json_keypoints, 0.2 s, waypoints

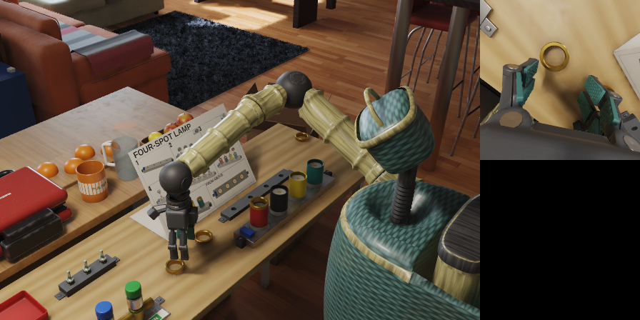R 573 215 78, -1 -1 -100, 55 -84 0, 76. Base. Camera -328 1010 1120, 55 -64 -54, -76 -65 -1
{"arm": {"points": [574.4, 216.1, 197.8, 547.1, 254.9, 77.6, 599.2, 174.7, 78.0]}, "base": [0.0, 0.0, 0.000]}

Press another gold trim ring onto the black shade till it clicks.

{"arm": {"points": [580.6, 238.0, 183.9, 554.1, 277.7, 63.9, 606.3, 197.5, 64.0]}}
